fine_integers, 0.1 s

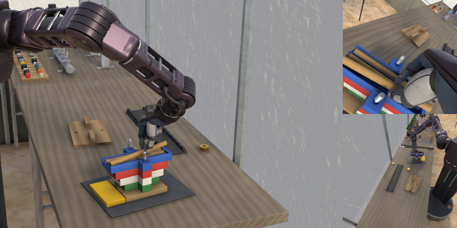R 51 -487 123, -13 11 -99, 66 75 -1, 1, tips 14 30 104, 14 49 105, 5 38 53, -9 36 47, -18 35 43. Base. Camera -1097 -892 676, 90 26 -35, 29 -96 2
5129,-48669,12316,-10528,-27845,-834,98,1414,2989,10421,1378,4916,10492,543,3777,5316,-874,3596,4670,-1824,3468,4310,0,0,0

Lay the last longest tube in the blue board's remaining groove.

5141,-48700,11370,-10437,-27880,-894,0,1408,3539,10220,1428,4466,10292,541,3780,5310,-903,3539,4697,-1789,3466,4321,-9,0,0
